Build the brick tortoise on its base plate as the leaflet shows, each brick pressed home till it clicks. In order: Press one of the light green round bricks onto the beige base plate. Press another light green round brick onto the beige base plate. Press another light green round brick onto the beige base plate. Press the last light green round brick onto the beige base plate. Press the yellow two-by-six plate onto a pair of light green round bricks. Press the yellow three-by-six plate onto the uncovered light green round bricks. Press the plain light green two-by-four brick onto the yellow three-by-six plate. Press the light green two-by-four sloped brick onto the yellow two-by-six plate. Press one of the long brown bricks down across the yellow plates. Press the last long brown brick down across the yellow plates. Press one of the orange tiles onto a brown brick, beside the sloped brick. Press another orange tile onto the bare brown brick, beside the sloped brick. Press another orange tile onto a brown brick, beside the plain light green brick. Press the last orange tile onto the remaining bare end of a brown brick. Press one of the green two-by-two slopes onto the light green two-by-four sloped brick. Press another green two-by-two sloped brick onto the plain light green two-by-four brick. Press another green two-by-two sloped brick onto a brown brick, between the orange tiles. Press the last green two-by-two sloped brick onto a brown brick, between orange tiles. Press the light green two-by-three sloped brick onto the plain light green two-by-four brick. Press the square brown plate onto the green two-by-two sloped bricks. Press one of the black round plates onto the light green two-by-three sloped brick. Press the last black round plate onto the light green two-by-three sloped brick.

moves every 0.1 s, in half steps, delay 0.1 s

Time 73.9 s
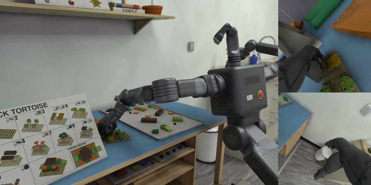C513 R672558672500600500442500581096t515488623i521606624m504606625r487607622l472604602e750526611 L461618527498600501590501543000t518455598i519441604m506456569r490459562l479460556e526547474

L504494501
L502492501m500500502r499500501
L502482501t500507504i500499501m500500502r500500502l500501502
L503466505500502500500t500506504m500500502r500500502l500500502
L507456523500510500500t500509501i499494500m500500502r500500502
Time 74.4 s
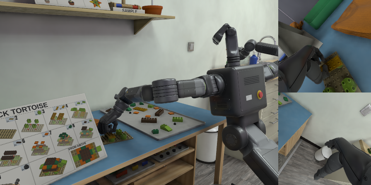C513 R672558672500600500442500581096t515488623i521606624m504606625r487607622l472604602e750526611 L462615527500600500590500543005t517467606i518438607m507456573r490460565l479461558e527547474

L516462550500520500500t500510502i499492500l500500501e495510503
L524476577498532500500t500507501
L527490590500538500500t499503499
L529496596500540500500
L531498596500540500500
